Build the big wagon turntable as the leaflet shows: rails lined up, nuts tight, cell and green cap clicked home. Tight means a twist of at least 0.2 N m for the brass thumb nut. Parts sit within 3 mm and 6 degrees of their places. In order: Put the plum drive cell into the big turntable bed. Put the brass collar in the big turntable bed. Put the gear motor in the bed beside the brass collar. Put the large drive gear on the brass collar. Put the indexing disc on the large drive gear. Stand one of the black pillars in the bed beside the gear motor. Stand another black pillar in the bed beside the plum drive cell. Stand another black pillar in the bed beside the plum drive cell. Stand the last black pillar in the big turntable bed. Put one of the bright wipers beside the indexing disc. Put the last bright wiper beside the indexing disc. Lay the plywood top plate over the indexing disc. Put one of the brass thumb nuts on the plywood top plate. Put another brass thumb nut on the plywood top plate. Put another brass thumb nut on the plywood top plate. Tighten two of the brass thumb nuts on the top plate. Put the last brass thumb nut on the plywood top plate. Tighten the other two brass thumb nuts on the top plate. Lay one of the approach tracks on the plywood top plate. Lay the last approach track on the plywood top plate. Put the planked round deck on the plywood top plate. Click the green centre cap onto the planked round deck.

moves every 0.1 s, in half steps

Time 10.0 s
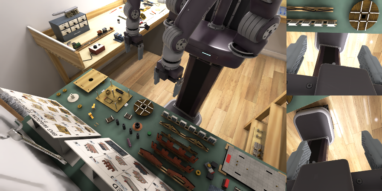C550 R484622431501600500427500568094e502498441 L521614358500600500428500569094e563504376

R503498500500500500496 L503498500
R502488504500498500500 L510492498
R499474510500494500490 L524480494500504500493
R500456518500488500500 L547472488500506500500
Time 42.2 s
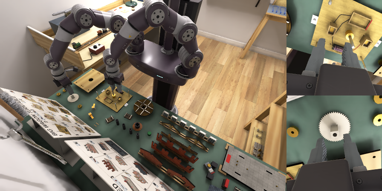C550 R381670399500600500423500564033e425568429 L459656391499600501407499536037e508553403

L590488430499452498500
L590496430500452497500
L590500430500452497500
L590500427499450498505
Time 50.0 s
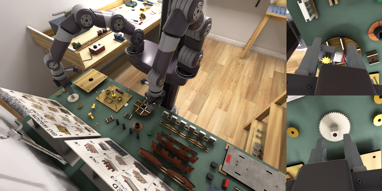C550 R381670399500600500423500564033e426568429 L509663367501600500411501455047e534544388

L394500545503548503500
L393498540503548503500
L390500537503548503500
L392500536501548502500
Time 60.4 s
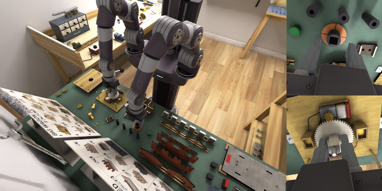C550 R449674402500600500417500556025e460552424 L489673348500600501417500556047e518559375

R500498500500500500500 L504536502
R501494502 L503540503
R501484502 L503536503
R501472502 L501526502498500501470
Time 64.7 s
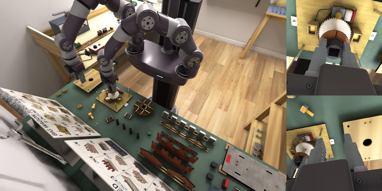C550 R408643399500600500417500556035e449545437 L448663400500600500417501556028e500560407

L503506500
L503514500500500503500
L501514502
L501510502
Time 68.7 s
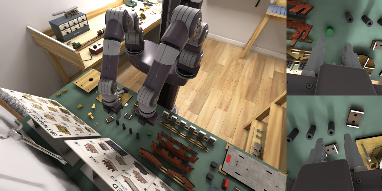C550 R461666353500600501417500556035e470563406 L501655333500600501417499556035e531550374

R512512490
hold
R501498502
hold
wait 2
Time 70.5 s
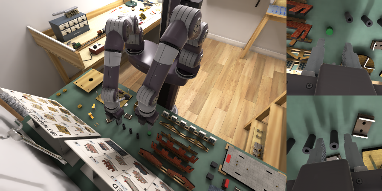C550 R461678353500600500417500556035e469570401 L501655334500600500417500556035e531550375

R500514503
hold
hold
R501498502498500501472
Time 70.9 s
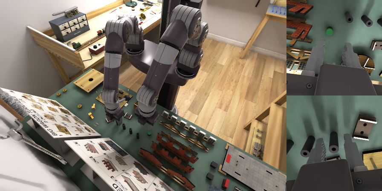C550 R461679353500600500417500556032e469572400 L501655334500600500417500556035e531550375

hold
hold
hold
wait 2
R498478501
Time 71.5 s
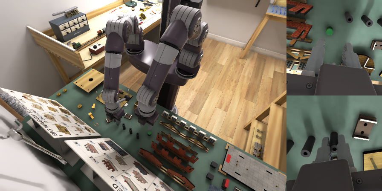C550 R461679353500600500417500556015e469571400 L501655334500600500417500556035e531550375

R500456503500498500500
R495434509500494500500
R487424522502486499500
R468426543503472500500
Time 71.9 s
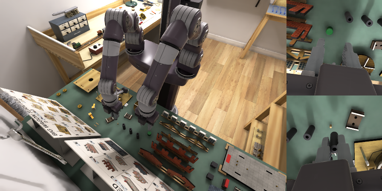C550 R458665355500600499413501549015e469563406 L501655334500600500417500556035e531550375

R451438562501458502500
R441464579501446502500
R436484585503440500500
R433494588503438500500
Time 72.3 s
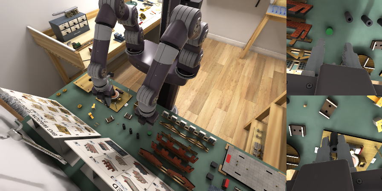C550 R446658372501600499401501511015e464553417 L501655334500600500417500556035e531550375

R431498589501438502500 L500500500
R431500589503438503500
R434500589503440503500
R441498579501446502500
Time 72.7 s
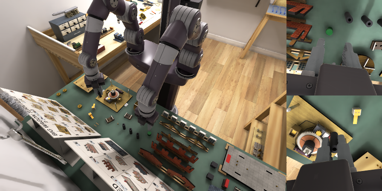C550 R431658389501600499405500468015e457549427 L501655334500600500417500556035e530550374

R449500569501452502500
R461500553503462503500
R472500539501474502500
R485498520501486502500
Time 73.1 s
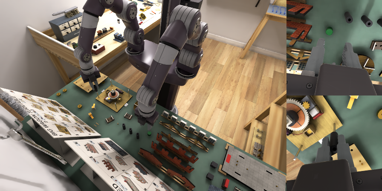C550 R424658399501600499416500446015e452547433 L501655334500600500417500556035e530550374

hold
R501498502
R501498502
hold
R501502502
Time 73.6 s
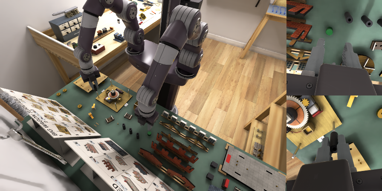C550 R424658399500600500417500445015e452547433 L501655334500600500417500556035e530550374

R501506502
R501510502 L501498502
R501510502
R501508502
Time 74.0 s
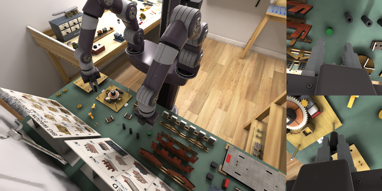C550 R424660399500600500417500445015e451548432 L501655334500600500417500556035e530550374

R501508502
R501508502
R501508502
R501508502
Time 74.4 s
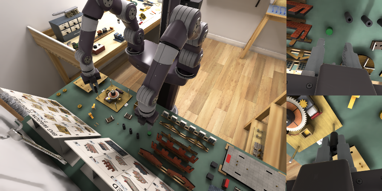C550 R424662399500600500417500445015e451549431 L501655334500600500417500556035e530550374

R501508502
R501508502
R501508502
hold
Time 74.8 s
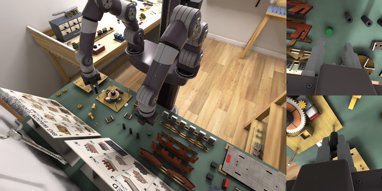C550 R424665400500600500417500445015e450551430 L501655334500600500417500556035e530550374

hold
hold
R501510502
R501522502
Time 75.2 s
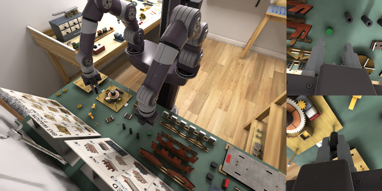C550 R424666400500600500417500445015e449551430 L501655334500600500417500556035e530550374

R501532502
R501534502
R501534502e482520479 Le499502498
R501528502
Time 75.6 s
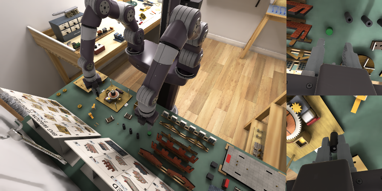C550 R424673400501600500417501445015e446555426 L501655334500600500417500556035e530550375

R500520500
R501514502
R501510502
R501506502
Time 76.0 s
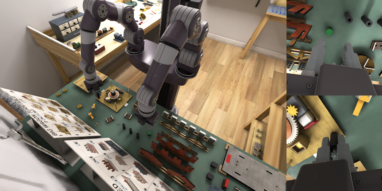C550 R424677400500600500417500445015e445558424 L501655334500600500417500556035e530550375

hold
R501504502
hold
hold
R501502502500500500510 L486510499
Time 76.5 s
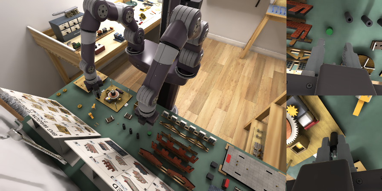C550 R424677400500600500417500445018e445558424 L501655334500600500417500556035e530550374

R501498502500500500509 L469522494
L458534491
R500492500 L455540490
R501476502 L462538492
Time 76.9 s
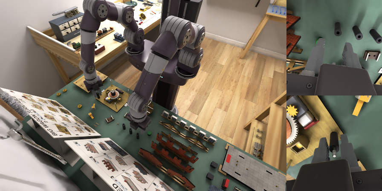C550 R424676400500600500417500445024e445558425 L492663331501600501417500556035e524557371

R501454502500502500500 L475528495
R497430503500510500500 L489514499
R491416502500524500504 L498504501
R477424501502552499500
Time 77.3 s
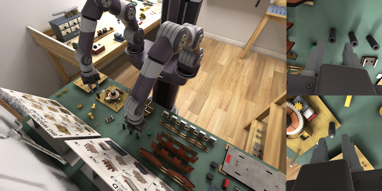C550 R422661400500600500410500456028e449549431 L489666331500600500417500556035e521560369

R463442500500578497503
R457468499499590498500
R457488502500592500503
R462498501500584500500
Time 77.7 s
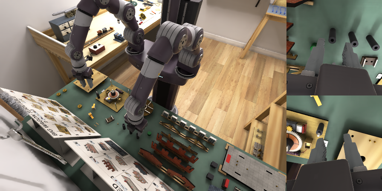C550 R413656399500600500402500520034e448548433 L489666331500600500417500556035e521560369

R466498500500572500500
R474498501500556500500
R483498501500538500500
R493498501500520500500
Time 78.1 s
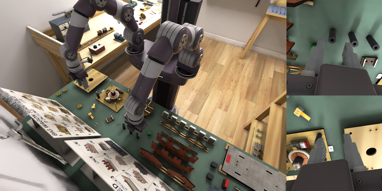C550 R408656399500600500416501555034e444550433 L489666331500600500417500556035e521560369

hold
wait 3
R503498500
L503498500
R503498500
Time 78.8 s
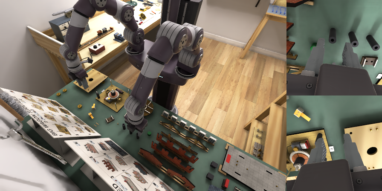C550 R408656399500600500417500555034e444550433 L489666331500600500417500556035e521560369

hold
hold
L504514502500502500500
L508528501
L507540502
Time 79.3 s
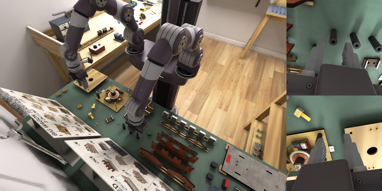C550 R408656399500600500417500555034e444550433 L490669331500600500418500557035e521562368

L504544502
L503540503
L501530502
L501514502
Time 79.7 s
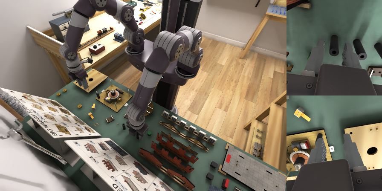C550 R408656399500600500417500555034e444550433 L490678331500600501418500557035e519567365

hold
hold
L501500502498500501473
hold
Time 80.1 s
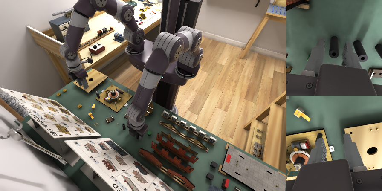C550 R408656399500600500417500555034e444550433 L490678331500600500418500557035e518568365

hold
hold
hold
hold
L503478500
